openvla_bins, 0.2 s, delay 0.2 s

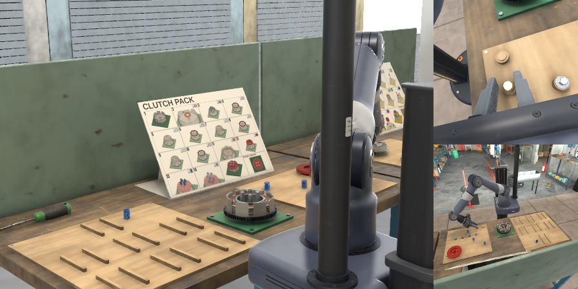R 325 119 1698, -50 81 -31, -69 -16 70, 27. Base. Camera 1422, -2 -97 -23

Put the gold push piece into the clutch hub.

128 128 128 128 128 127 62 128 128 128
